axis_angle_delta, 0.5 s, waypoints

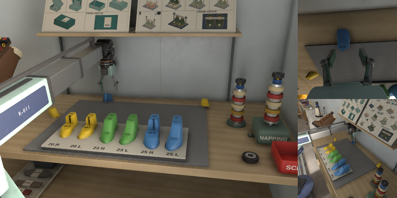R 768 464 75, 0 0 -100, 58 -82 0, 67. Base. Camera 38 -641 532, 63 68 -37, 73 -68 -2

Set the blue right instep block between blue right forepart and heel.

position: 0.2 2.3 -0.1; rotation: 0.99 -0.16 -0.02 0.3
